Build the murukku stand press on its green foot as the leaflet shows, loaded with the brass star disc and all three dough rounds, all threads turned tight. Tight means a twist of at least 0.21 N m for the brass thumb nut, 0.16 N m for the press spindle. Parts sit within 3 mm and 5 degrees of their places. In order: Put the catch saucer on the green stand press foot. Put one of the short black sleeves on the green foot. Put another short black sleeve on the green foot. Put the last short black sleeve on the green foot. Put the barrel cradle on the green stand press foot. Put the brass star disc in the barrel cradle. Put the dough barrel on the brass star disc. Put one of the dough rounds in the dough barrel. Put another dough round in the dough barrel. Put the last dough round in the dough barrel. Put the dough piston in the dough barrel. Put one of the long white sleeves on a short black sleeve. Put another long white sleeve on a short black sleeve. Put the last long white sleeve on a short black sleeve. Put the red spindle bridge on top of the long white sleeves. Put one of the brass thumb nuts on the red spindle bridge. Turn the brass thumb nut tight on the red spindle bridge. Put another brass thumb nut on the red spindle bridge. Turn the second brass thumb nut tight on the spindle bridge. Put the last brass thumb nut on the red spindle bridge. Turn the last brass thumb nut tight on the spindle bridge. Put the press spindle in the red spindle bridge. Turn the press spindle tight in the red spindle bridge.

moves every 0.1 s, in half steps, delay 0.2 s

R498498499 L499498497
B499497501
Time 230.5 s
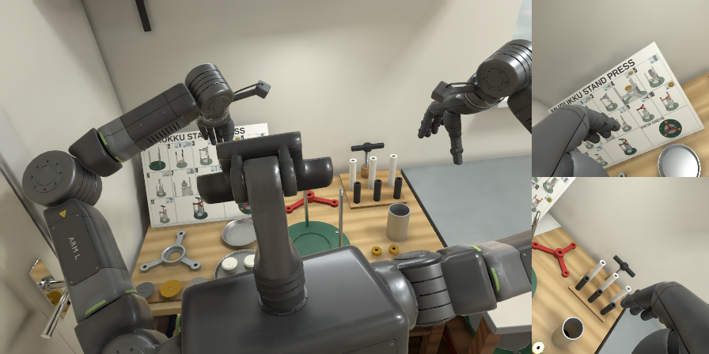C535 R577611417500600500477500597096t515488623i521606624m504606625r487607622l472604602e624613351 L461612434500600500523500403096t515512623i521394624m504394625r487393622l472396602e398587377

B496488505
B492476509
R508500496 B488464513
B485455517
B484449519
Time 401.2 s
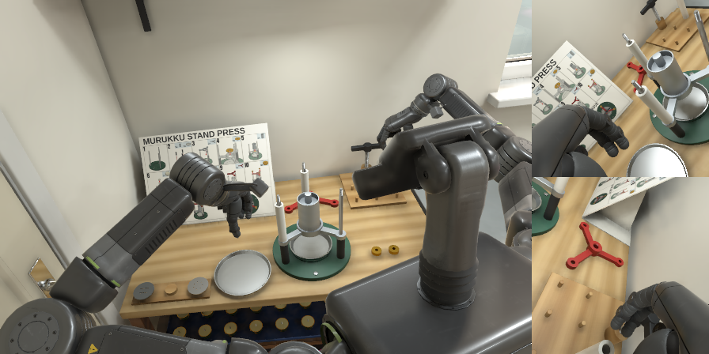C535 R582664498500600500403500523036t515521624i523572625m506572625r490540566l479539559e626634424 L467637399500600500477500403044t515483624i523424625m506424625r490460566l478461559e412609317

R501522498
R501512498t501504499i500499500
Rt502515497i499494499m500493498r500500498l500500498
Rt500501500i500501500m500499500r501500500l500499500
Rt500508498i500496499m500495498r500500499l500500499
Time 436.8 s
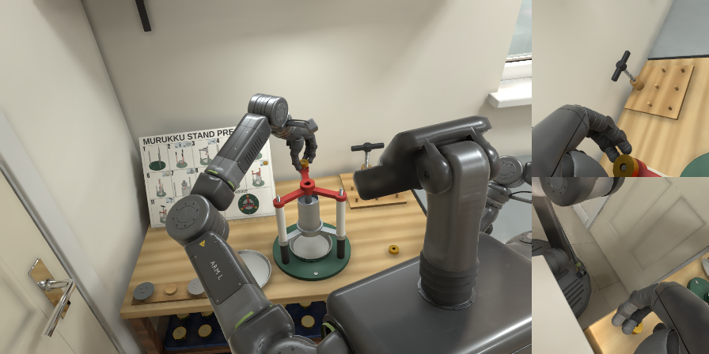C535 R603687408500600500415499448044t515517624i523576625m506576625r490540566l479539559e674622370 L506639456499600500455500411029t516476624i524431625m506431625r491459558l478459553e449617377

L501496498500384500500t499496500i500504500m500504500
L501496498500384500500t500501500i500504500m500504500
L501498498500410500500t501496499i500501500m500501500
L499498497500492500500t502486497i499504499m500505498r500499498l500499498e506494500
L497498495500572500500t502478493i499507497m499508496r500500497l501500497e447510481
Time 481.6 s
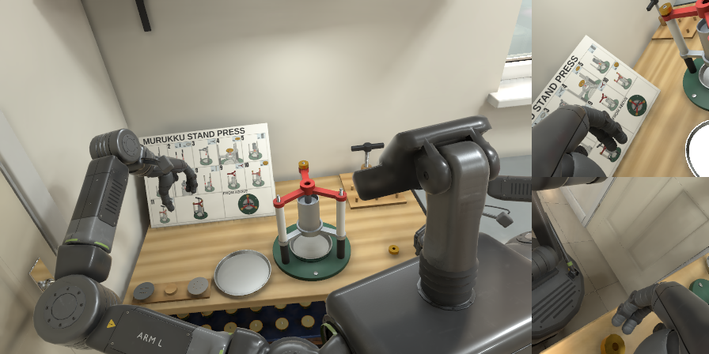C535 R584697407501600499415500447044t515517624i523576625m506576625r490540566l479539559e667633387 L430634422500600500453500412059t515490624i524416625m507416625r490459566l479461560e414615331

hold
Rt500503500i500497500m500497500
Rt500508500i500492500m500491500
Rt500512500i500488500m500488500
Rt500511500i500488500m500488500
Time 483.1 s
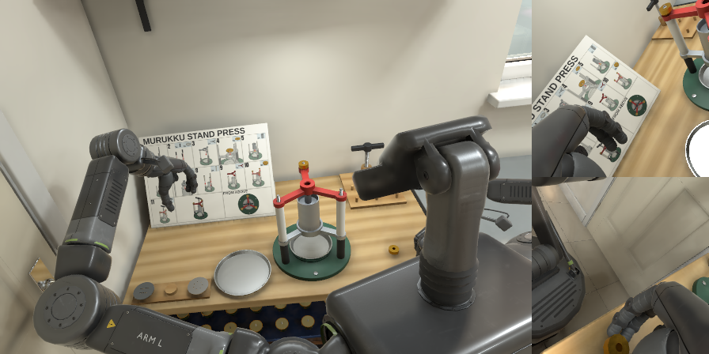C535 R583698407501600500415500447020t515528624i524562625m506564626r491540561l479540555e667633387 L430634422500600500453500412059t515490624i524416625m507416625r490459566l479461560e414615331

R501486498r500500497l500500498
R499466497
R491440501502502501500r499501498l500501498
R478420504500504500500
R460408506500506500500
R443406509500508500500r500501499l500501499e472506548
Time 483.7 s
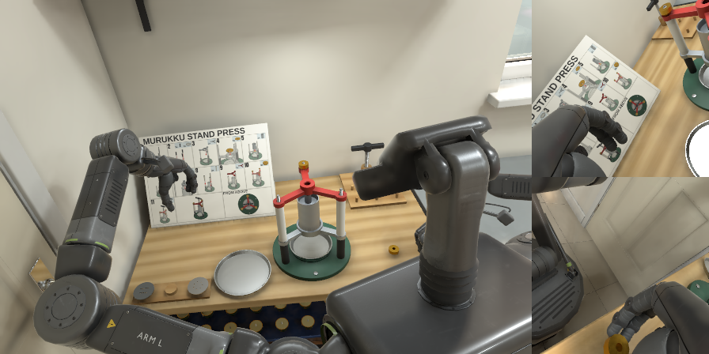C535 R582689408500600500415500448020t515528624i524562625m506564626r490541557l479541552e667632387 L430634422500600500453500412059t515490624i524416625m507416625r490459566l479461560e414615331

R432410510500510500500e459504563 L501498498
R426416510500512500500
R422420509500514500500r500502499
R419424506500514500500
R415426503500514500500
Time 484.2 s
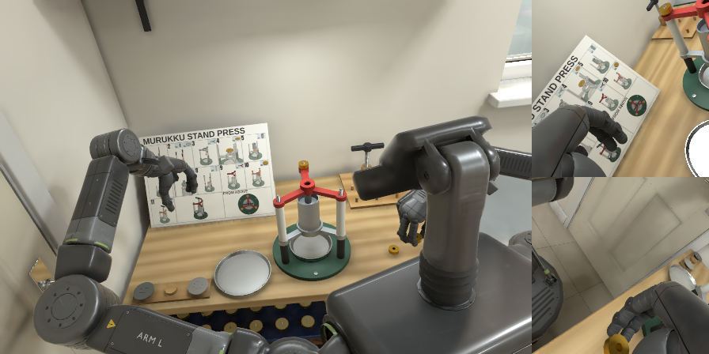C535 R564665411501600500410501457020t515528624i524562625m506564626r490542556l478542551e656633403 L430634422500600500453500412059t515490624i524416625m507416625r490459566l479461560e414615331

R411430502499514502500
R408432501499514502500e411468562
R406436498500516500500
R406440498502516501500t501517495i498492497m500490496
R404444499500516500500t501519494i498491497m500489495
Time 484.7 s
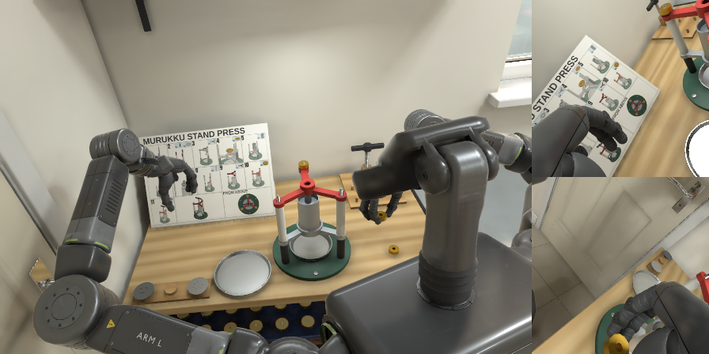C535 R543649412501600499406500467020t515528624i524562625m506564626r490543555l478542551e634627420 L430634422500600500453500412059t515490624i524416625m507416625r490459566l479461560e414615331

R401450503499516502500t501521493i498490497m500488495
R398456506501516503500t502522493
R398462512502516501500e407458515
R397468520502516501500e405460508
R399474529501516503500e407468502
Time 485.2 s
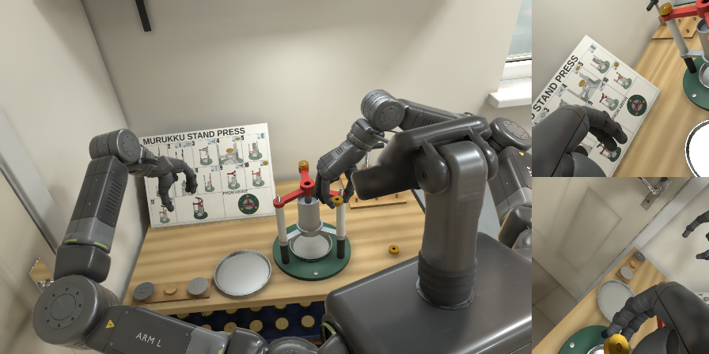C535 R517636413501600499402501481019t515528624i524562625m507564626r490543555l478542551e608617428 L430634422500600500453500412059t515490624i524416625m507416625r490459566l479461560e414615331

R403478535501516503500e411474497
R416480535501514503500
R437486528501512503500
R460492521
hold
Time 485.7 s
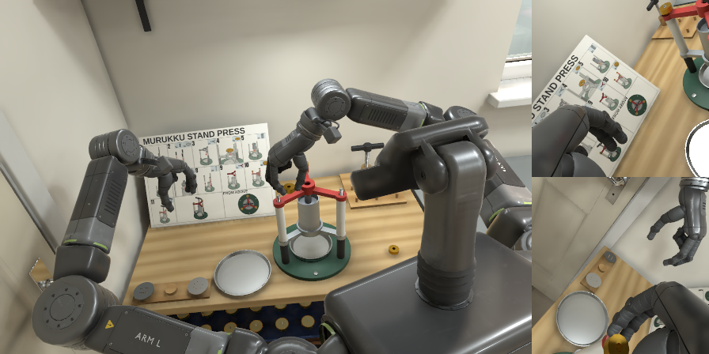C535 R492630420501600499400501494019t515528624i524562625m507564626r490543555l478542551e586610427 L429634422500600500453500412059t515490624i524416625m507416625r490459566l479461560e414615331

R501498504500502500500
R504498499
R503498499502500501500
hold
hold
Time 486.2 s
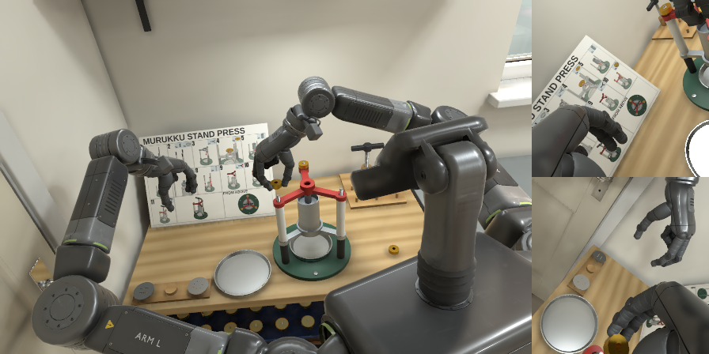C535 R488630423501600499400501497019t515528624i524562625m507564626r490543555l478542551e584610427 L430634422500600500453500412059t515490624i524416625m507416625r490459566l479461560e414615331

hold
hold
R504496499
R506496500
hold
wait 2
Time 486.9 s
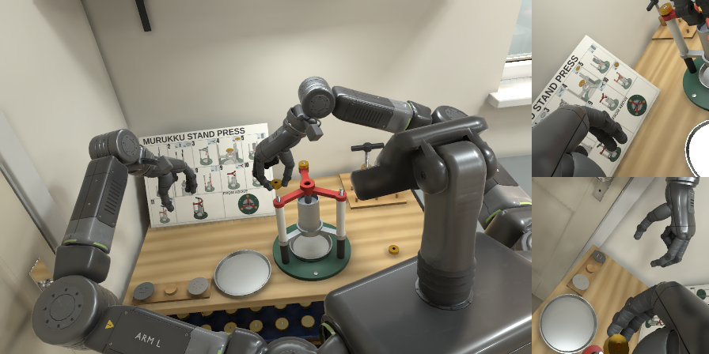C535 R488630423501600500400501497019t515528624i524562625m507564626r490543555l478542551e585610427 L429634422500600500453500412059t515490624i524416625m507416625r490459566l479461560e414615331

R503510497499500502500
R503524497
R504528499
R504522499
R503518499
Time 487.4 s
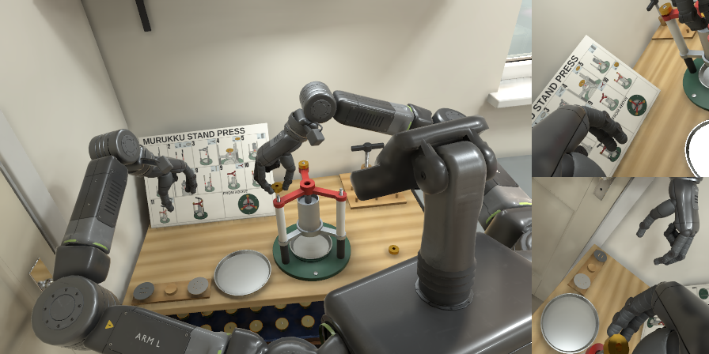C535 R488634422500600500400500497019t515528624i524562625m507564626r490543555l478542551e586612428 L429634422500600500453500412059t515490624i524416625m507416625r490459566l479461560e414615331

R503516497
R503516497
R503514499
R503510499
hold
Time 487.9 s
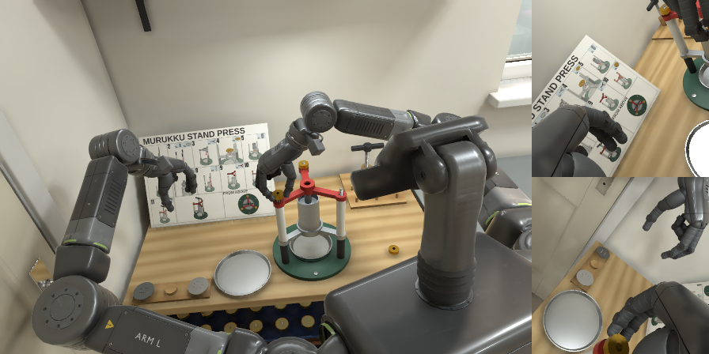C535 R488639423500600500400500497019t515528624i524562625m507564626r490543555l478542551e586615428 L429634422500600500453500412059t515490624i524416625m507416625r490459566l479461560e414615331

hold
R503498499500512500500
R503498499500528500500t501520494i498491497m499489496e505482497
R503498499500556500500t501517495i498493497m499490496
R502498501501582498500t501514496i499494498m499492497
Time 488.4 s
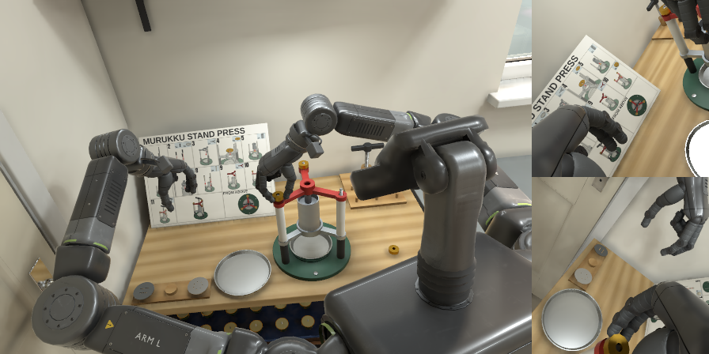C535 R488639423500600500400500506019t515528624i524562625m507564626r490543555l478542551e587614428 L430634422500600500453500412059t515490624i524416625m507416625r490459566l479461560e414615331

R502500501500596500500t502512497
R502498501500598500500i499494498e467440479
R502498501500598500500t501513497
R502498501500600500500
R502500501500600500500
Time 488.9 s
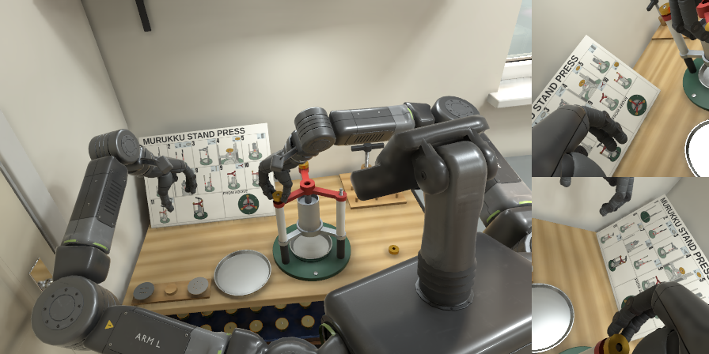C535 R488639423500600499435501576020t515528624i524562625m506564626r490543555l478542551e581601424 L429634422500600500453500412059t515490624i524416625m507416625r490459566l479461560e414615331

R504500501500598500500t501511497i499495499m500494498e420472462
R504500501500598500500t500504499i500499499m500498499e422452446
R504498501503584499500t500499500i500501500m500501500e433454446
R504498499503514499500t500499500i500502500m500502500e491466476
R505498497500436500500t500499500i500502500m500502500
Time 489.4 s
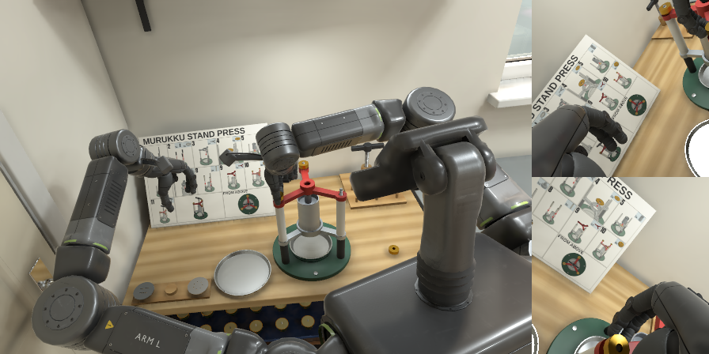C535 R488639423500600500515500599022t515526624i524562625m506564626r490543555l478542551e563590413 L429634422500600500453500412059t515490624i524416625m507416625r490459566l479461560e414615331

R509496497497392501500t500498500i500503500m500502500
R509496497499384502500t500496500i500505500m500505500r500499501l500499501
R503496497499382502500t500497500i500505500r500499502
R499496496499382502500t500499500i500504500r500498506l500499504
R501496498499388502500r500499504l501497505e553562531
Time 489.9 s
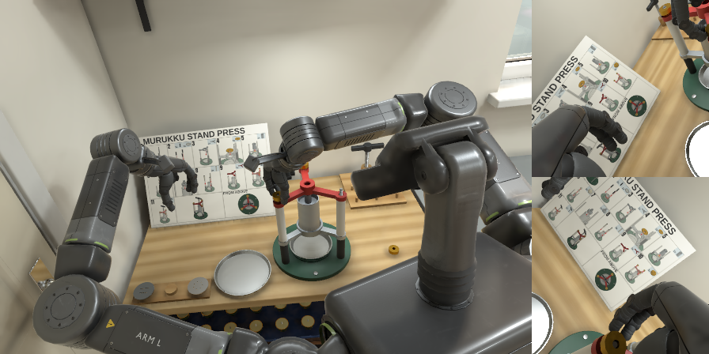C535 R489639423501600499439501579032t515523624i524569625m506570626r490542556l478541551e582596422 L430634422500600500453500412059t515490624i524416625m507416625r490459566l479461560e414615331

R502496501501394503500r500497504l501498506
R502496501501396503500i500500501r500499505
R502498501499396502500i500499500l500501503e488554513
R502498501497396501500i500499500r500501503l500500502
R502496501499394502500
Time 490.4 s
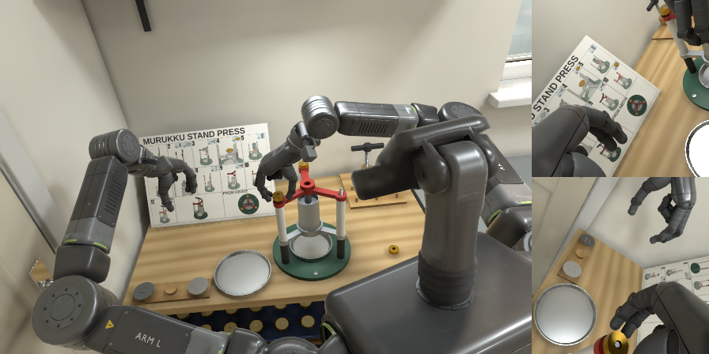C535 R489639423501600500400501496033t515523624i524571626m506571626r490540565l479539558e588610427 L430634422500600500453500412059t515490624i524416625m507416625r490459566l479461560e414615331

R503498499499390502500t500505500i500496500m500495500e421526490
R503498499499386502500i500495500m500494500
R501498498500386500500t500505500i500495500m500494500
R501500498500388500500t500505500i499500500m500499499e374476446
R503498497500412500500t500504498i499498499m500497498
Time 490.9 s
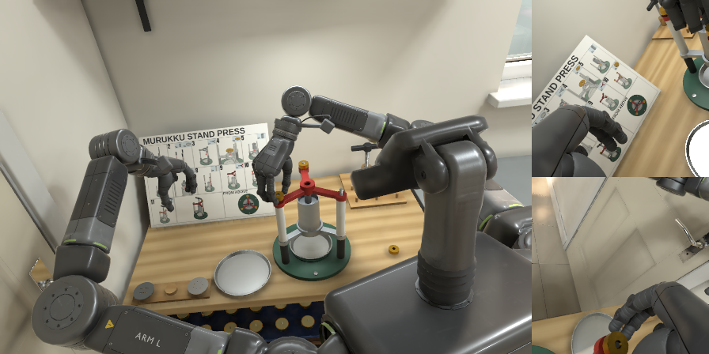C535 R489639423500600500448500415024t515527624i524567626m506566626r490540566l478539560e567616424 L429634422500600500453500412059t515490624i524416625m507416625r490459566l479461560e414615331

R504496499502486501500t501513496i499494498m500494497r500500498l501501498
R506496500503560499500t501521493i499489497m500490496r500500497e565504533
R508496500503602499500t500523492m500492497l501500497
R507496498502614501500t501521493m500491497r500500497l501500497e618496539
R505498497501616503500t503520493m500489496r500500497
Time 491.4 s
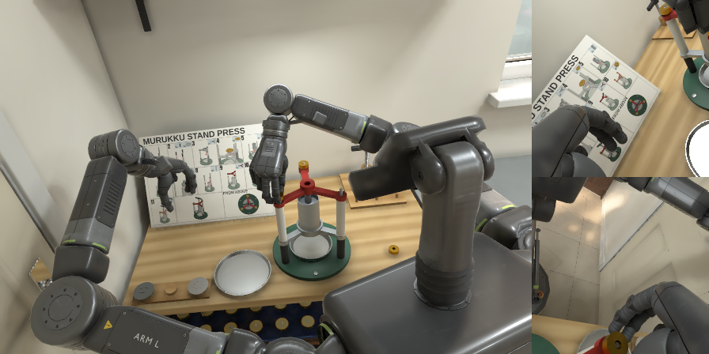C535 R489639423501600500446500416020t514530624i524565625m506565625r490540563l479539557e568614424 L430634422500600500453500412059t515490624i524416625m507416625r490459566l479461560e414615331

R503496499501614503500t505519494i498490497l500500498e595464511
R503496499499608502500r500500497l500500498
R503496499499604502500
R503496499502598501500t504520493r499501497l500501498e526428479
R503496497502598501500
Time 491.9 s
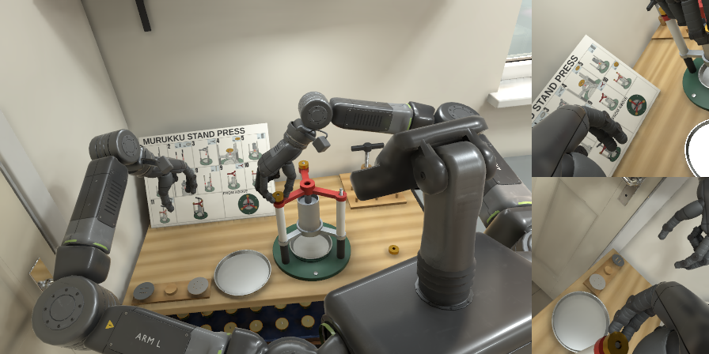C535 R489639423501600499400501507020t515530624i523565625m506564625r491540559l479539553e589605426 L429634422500600500453500412059t515490624i524416625m507416625r490459566l479461560e414615331

R503496497502598501500
R503498499502604501500r500501499l500501499e460426460
R503498499502610501500
R503496499502614501500e418440447
R503496499502614501500t502516495i499492498m499492498r500501499
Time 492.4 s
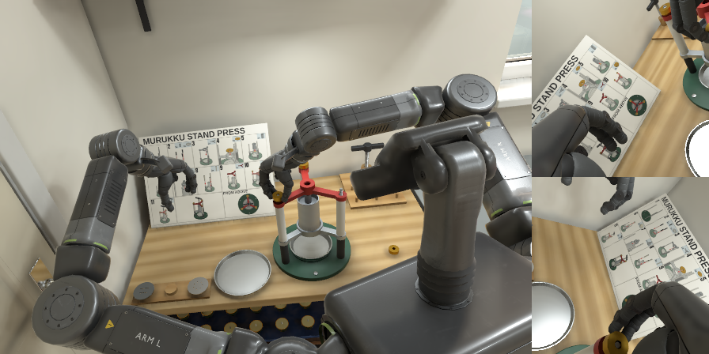C535 R489639423500600499445501583019t515530624i523565625m506564625r490542557l478541552e583586417 L430634422500600500453500412059t515490624i524416625m507416625r490459566l479461560e414615331

R502496501503618499500t501506498i500497499m500497499
R502496501503612499500t500499500i500501500m500501500r500499500e398514466
R503496499503574499500t500499500r500499501
R504498499500532500500t500499500i500502500m500502500
Rt501498500i500503500m500502500
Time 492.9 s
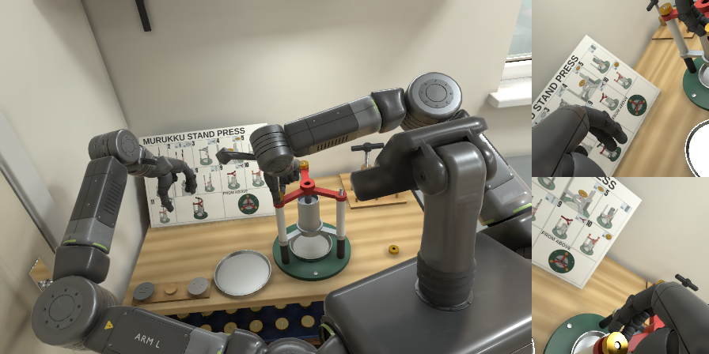C535 R488639423500600500525500597024t515528624i524566625m506566625r490541557l478541552e562584408 L429634422500600500453500412059t515490624i524416625m507416625r490459566l479461560e414615331

Rt501497500i500504500m500503500
Ri500502500
R500498500500480500500t500498500r500500502l500499501e510514516
R500498500500436500500m500501500r500498503l501498503
R504498501500400500500t500499500m500501500r500499505l501498505e581532557
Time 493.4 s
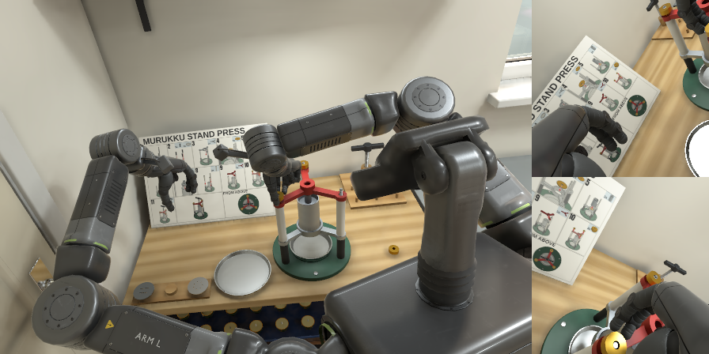C535 R488639423500600499516501599030t515524624i524570625m506569625r490541558l478541552e562585409 L429634422500600500453500412059t515490624i524416625m507416625r490459566l479461560e414615331

R506496500500386500500i500501500m500501500
R507498498499384502500l500499503e589546551
R503498497499382502500r500500502l500500502
R503496499499386502500r500500502l500500502
R502498501499392502500r500500502e545564531
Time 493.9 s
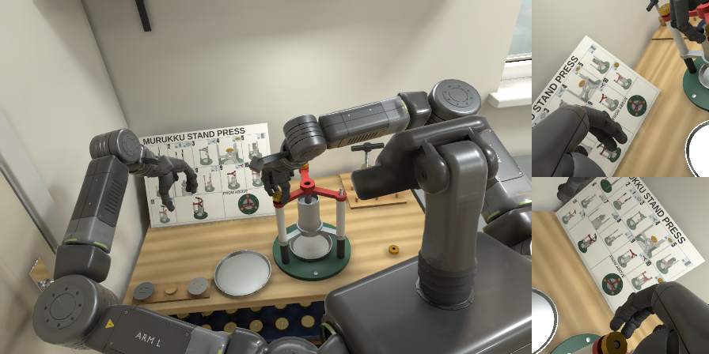C535 R489639423501600499432501573031t515524624i524570625m506570625r490540563l479538557e584595422 L430634422500600500453500412059t515490624i524416625m507416625r490459566l479461560e414615331

R502498501499398502500r500500502l500500501
R502498501499402502500
R502496501499402502500l500500501e482548511
R503498499499398502500
R503496499499394502500t500499500
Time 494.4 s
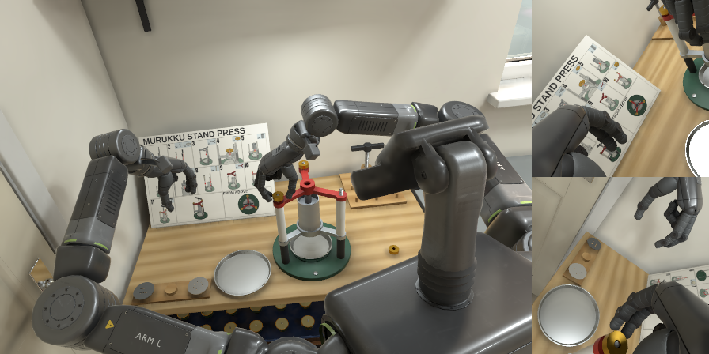C535 R489639423501600500401501490032t515524624i524571625m506570625r490540566l478539559e588610427 L430634422500600500453500412059t515490624i524416625m507416625r490459566l479461560e414615331

R503500499500388500500t500504500i500496500m500495500
R500500500500386500500e393510473
R501500498500386500500i500496500m500495500
R503496497500388500500t500503500i500496500m500501500e374470440
Ri500501500
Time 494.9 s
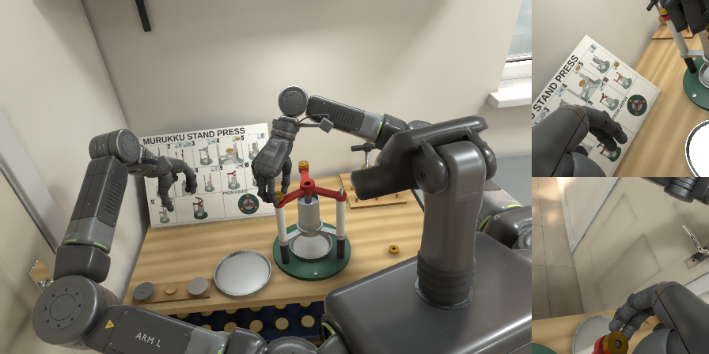C535 R488639424500600500453500412024t515527624i524568625m506566625r490540566l478539560e565615423 L429634422500600500453500412059t515490624i524416625m507416625r490459566l479461560e414615331

R504496499503520499500i499499500m500498500
R508500502503586499500t500511497i499495499m500493498r500500498l501501498
R508498500502612501500t501519494i499491497m500489496r500500497e619508548
R507498498499618502500t503520494i499489497m499489496r500500497l501500497e617492534
R505498497499616502500t504519494i498488497m499487495r500500497l501500497
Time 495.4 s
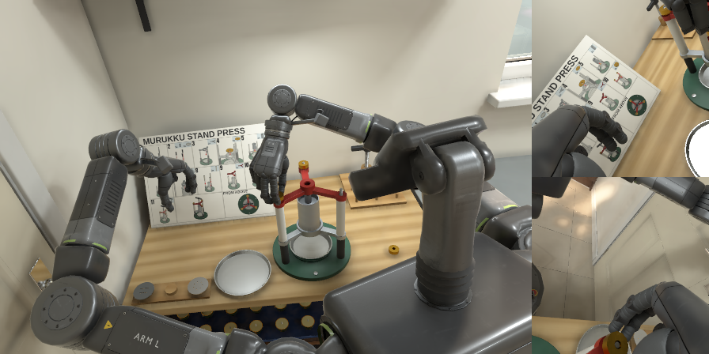C535 R489639423501600500430501429020t514530623i524566625m507565625r490540564l479539558e571614425 L430634422500600500453500412059t515490624i524416625m507416625r490459566l479461560e414615331

R503496497499612502500r500500497
R503496497501606503500r500500497l500500498e559442493
R503498497501602503500m500489496r500500497l500500498
R503498497501598503500
R503498497500598500500r500501498l500501498e493422469
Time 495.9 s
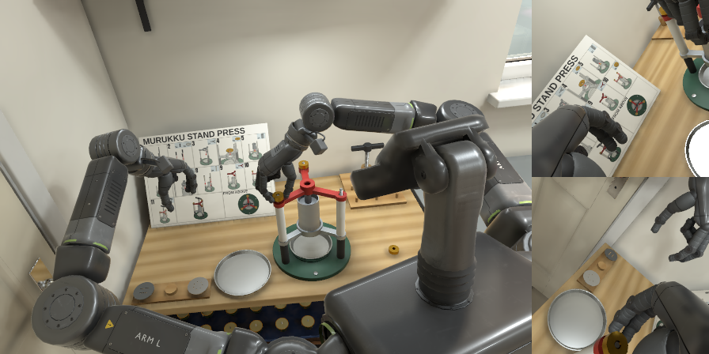C535 R489639423501600500400501507020t514530624i523565625m506564625r491540560l479539554e590603426 L430634422500600500453500412059t515490624i524416625m507416625r490459566l479461560e414615331

R503498497500602500500
R503498497502606501500
R501498498502612501500r499501499l500501499
R501498498502616501500e410446445
R501498498502616501500t502511497i499494498m500494498
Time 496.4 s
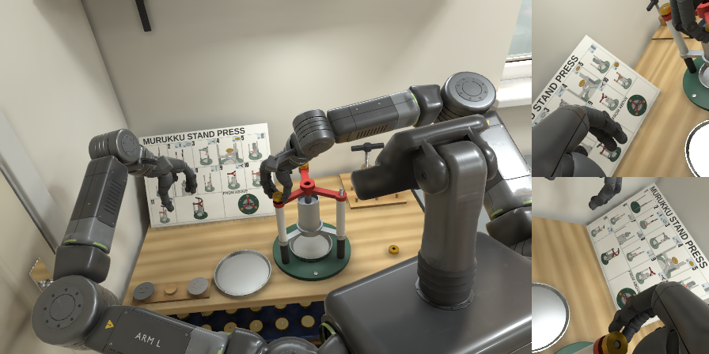C535 R489639423500600499445501583020t514530624i523565625m506564625r490541557l479541552e581586416 L430634422500600500453500412059t515490624i524416625m507416625r490459566l479461560e414615331

R500496500502618501500t500501500i500499500m500499500r501499501l500499501e395492453
R503498499503576499500t500499500i500501500m500501500e429534493
R503498499503488499500i500502500m500502500
R504498501500418500500t501499500i500503500m500502500
R508496500499388502500t501498500i500503500m500502500
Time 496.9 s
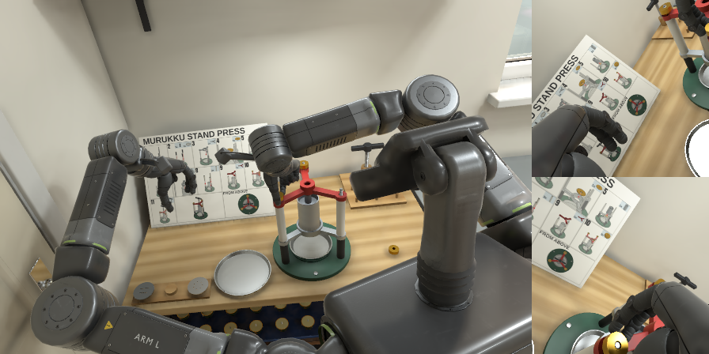C535 R488639423500600500506500600024t514527624i523567625m506566626r491540558l478540553e566586411 L429634422500600500453500412059t515490624i524416625m507416625r490459566l479461560e414615331

R506498500499384502500t500497500i500503500m500503500e593542550
R503498499501382503500
R501498498501386503500m500502500r500500502l500500502
R502498501499392502500r499501505l500500503
R502498501499396502500t501499500l500499503e526564525
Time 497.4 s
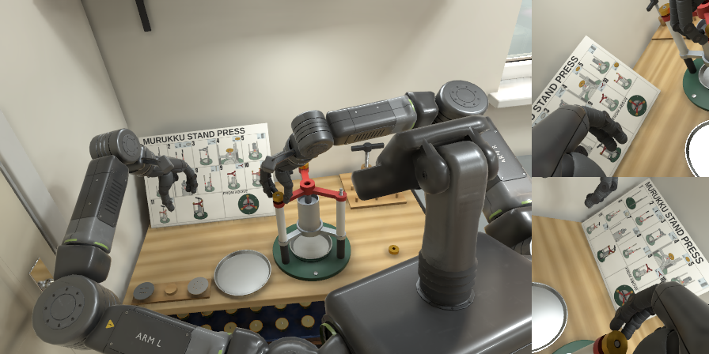C535 R489639423501600500419501558031t514524624i523570625m506570626r491540559l478540553e587597423 L430634422500600500453500412059t515490624i524416625m507416625r490459566l479461560e414615331

R502498501499400502500r499500504l500500502e501554517
R502496501499402502500r500499503l500500502
R502498501499400502500r500500502e458550508
R502496501499394502500i500499500m500499500r500500502l501499503
R503498499502388501500t500504500i500495500m500494500
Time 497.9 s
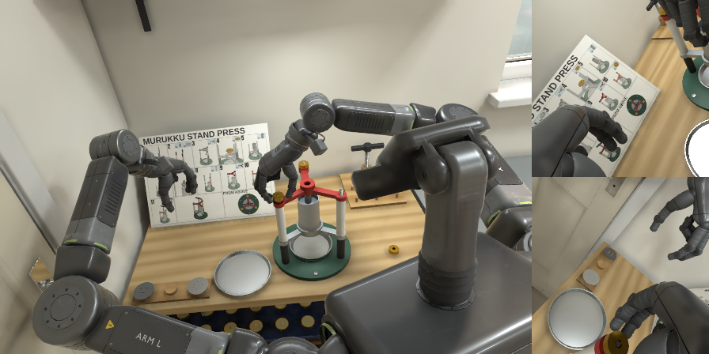C535 R489639423501600499404501473032t515523624i523570625m506570626r490540565l478540557e586611427 L430634422500600500453500412059t515490624i524416625m507416625r490459566l479461560e414615331

R501500498502386501500
R501500498500384500500t500504501i500495500m500495500e377494457
R503500497500386500500t500504500i500500499m501500499e376464440
R505496497500412500500t500501500i500498499m501498499e400458439
R507494498500456500500t500508498i500495499m500495498r500500499l500500499
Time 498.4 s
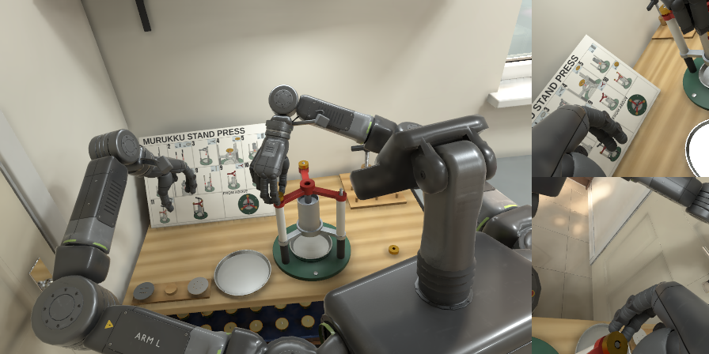C535 R488640423500600499472499404023t515527625i524566625m506565626r490540566l479539560e559613420 L429634422500600500453500412059t515490624i524416625m507416625r490459566l479461560e414615331

Rt501517495i499491498m499490497r500500497l500500497
Rt501523492i498489497m499489496l501500497
Rr500500497l501501497
R503498499502508501500t502522493i499489497m500488495r500500497l501501497
R502498501502544501500t501514496i499492498m500491497r500500497e550494528
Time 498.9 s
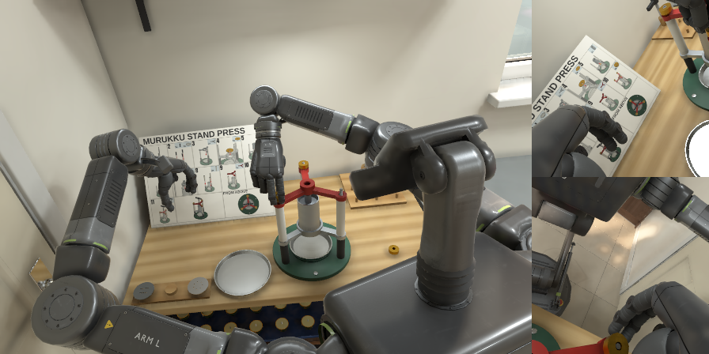C535 R489639423500600499491499400020t516529624i523564625m506564625r490540563l479539556e553610416 L430634422500600500453500412059t515490624i524416625m507416625r490459566l479461560e414615331

R504498501502584501500r500500497l500500498
R506498500502608501500t500515495r500500497l500500498e621490550
R506498500500616500500t501516495m500490496l500501498
R504498501499616502500t502518495i499491498m500489496r500501498e610460516
R504498501499614502500t503518494i499490497r500501498l500501499
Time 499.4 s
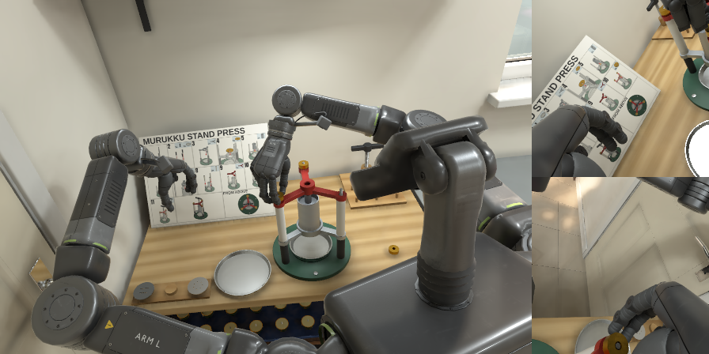C535 R489639423501600500422501437020t514529624i524564625m506564626r490540558l479540552e576608425 L430634422500600500453500412059t515490624i524416625m507416625r490459566l479461560e414615331

R504498499501606503500l500501499
R504498499501602503500t503517495r500501499e543418469
R504498499501598503500t503516495i498491497
R504498499500596500500m500490496r499501499e493398441
R504498499500596500500r499501499
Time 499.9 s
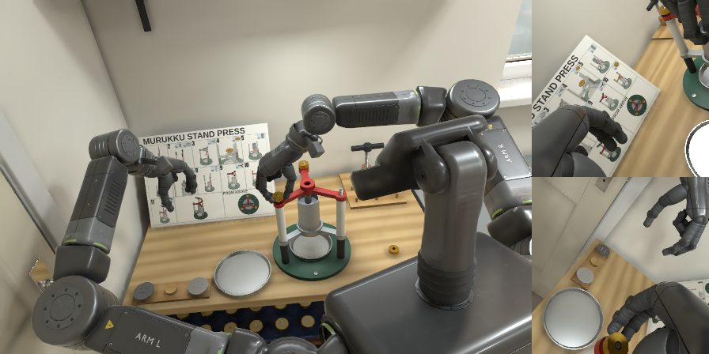C535 R489639423500600500401500515020t515529624i525564625m506564626r490542557l478542551e591589420 L429634422500600500453500412059t515490624i524416625m507416625r490459566l479461560e414615331

R504498499500598500500
R504498499503604499500e435438434
R503498499503610499500e419464445
R503498499503614499500t502515496i498492498m499491497r500501500
R503498499503616499500t501507498i499496499m500496499e401514473
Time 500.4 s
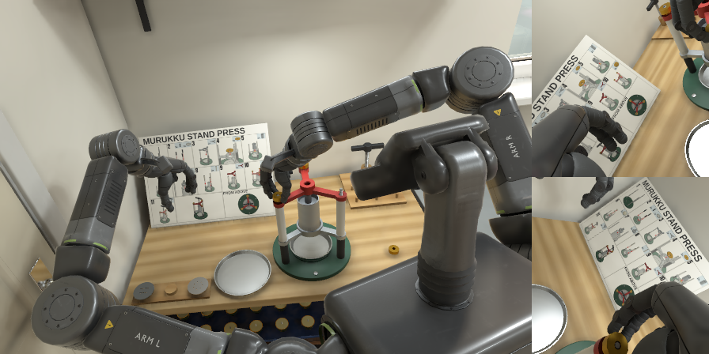C535 R489639423500600499450501587020t515529624i525564625m506564625r490542556l478542551e579571404 L429634422500600500453500412059t515490624i524416625m507416625r490459566l479461560e414615331

R503498499501614498500t500501500i500501500m500501500r500499500e404552506
R503500499500550500500t500499500i500501500r500499500e459566544
R504498499500462500500t500499500i500502500m500502500
R506498500500402500500t500498500i500502500m500502500
R506496500500384500500t500497500i500504500m500504500
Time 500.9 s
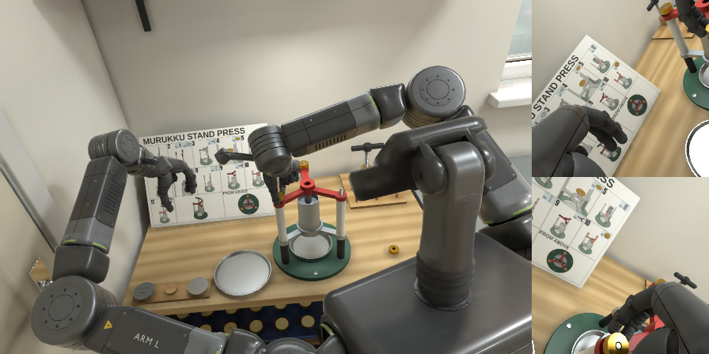C535 R489639423500600499492500600025t515526624i525566625m506566626r490542556l478542551e567579407 L429634422500600500453500412059t515490624i524416625m507416625r490459566l479461560e414615331

R503498499500384500500t500496500i500504500m500504500r500499502l500499501
R501498498499386502500t500498500r500499506l501498505e578558552
R501498498499388502500t500499500i499501500r500499506l500499504
R503496499501396503500r500500503l500499503
R502496501501398504500r500500502l500500502
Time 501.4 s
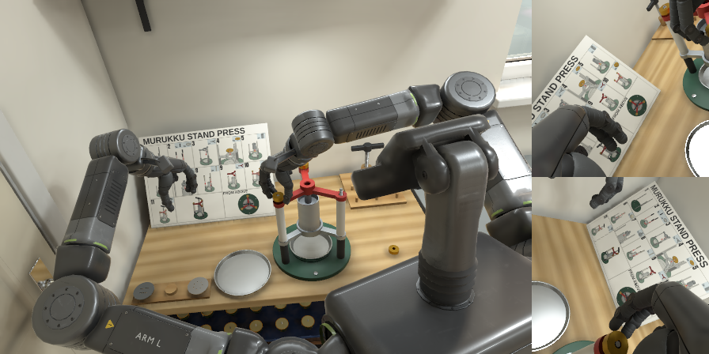C535 R489640423501600499417502556032t515523624i524570625m506571626r490541561l479540555e588591421 L429634422500600500453500412059t515490624i524416625m507416625r490459566l479461560e414615331

R502496501499398502500r500500502
R502498501499398502500r500500502l500500502
R502500501499396502500r500500502
R502498501499392502500t500502500i500499500m500497499r500500502l501499502
R503498499499388502500t500505500i500496500m500494499
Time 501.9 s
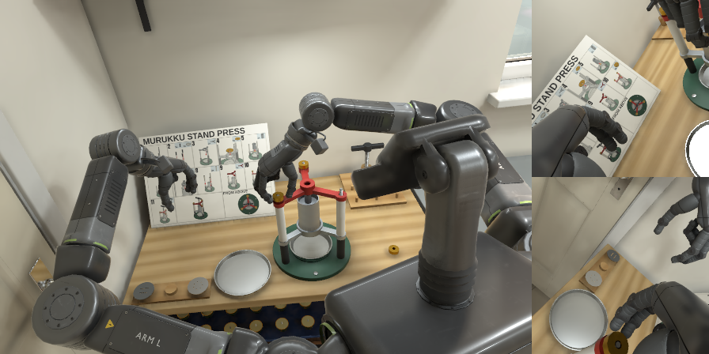C535 R489639423501600500405501469032t515523624i524570625m506571626r490541564l478540558e585610427 L430634422500600500453500412059t515490624i524416625m507416625r490459566l479461560e414615331

R503498499500384500500t500505500i500496500
R501500498500386500500t500505500i500496500m500495500e376488455
R503498499502390501500t500501500i500499500m500499500
R504496499502452501500t500508498i500496499m500497499r500500499l500501499
R507496498503538499500t501517495i499492498m500494497r500500497l500500498e540500521
